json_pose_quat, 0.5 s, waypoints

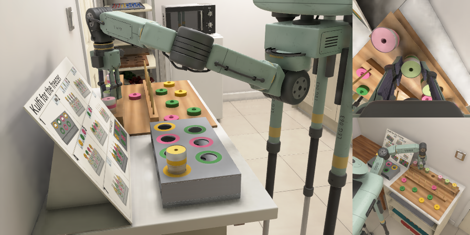R 675 -351 965, 0 0 -100, 48 -88 0, 42. Base. Camera 998 686 1296, -45 -81 -37, -86 50 -4
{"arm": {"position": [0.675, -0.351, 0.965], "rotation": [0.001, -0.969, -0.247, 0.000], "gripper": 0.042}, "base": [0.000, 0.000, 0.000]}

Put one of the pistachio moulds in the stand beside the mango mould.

{"arm": {"position": [0.675, -0.341, 1.070], "rotation": [0.000, -0.969, -0.246, 0.000], "gripper": 0.038}}
